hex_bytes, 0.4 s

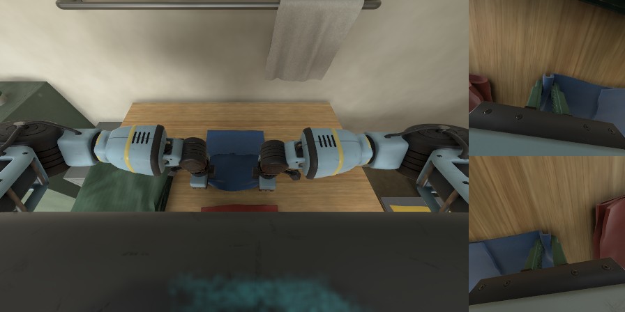R 104 559 237, 0 100 7, -4 7 -100, 18. L -111 559 245, -1 100 7, 4 -7 100, 19. Base. Head 0 57. Camera 1353, 0 84 54, 100 0 0

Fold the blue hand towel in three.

7FF7F97FF7F4800803CE47F78067FE800800800E18800800800800800
